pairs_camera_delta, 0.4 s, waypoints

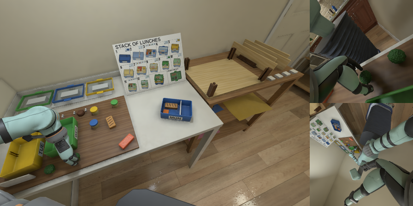R 455 44 -140, -71 -70 10, -56 64 53, 81, tips 13 -10 103, 18 89 104, 3 90 105. L -334 221 524, -7 56 83, -63 -67 40, 31, tips 13 -9 104, 13 -69 105, 5 -36 62. Base. Head 16 42. Camera 570, -3 -66 -75

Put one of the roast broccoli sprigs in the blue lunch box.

R: rotation rx=+0.0 ry=-0.1 rz=+0.1 | L: position x=+0 y=+1 z=+1 rotation rx=+0.1 ry=+0.0 rz=+0.0 grip=-10 thumb thumb_x=+0 thumb_y=-9 thumb_z=+0 index index_x=+0 index_y=+9 index_z=+0 middle middle_x=+0 middle_y=+0 middle_z=+0 | base forward=+0 left=+0 turn_left=+0.0
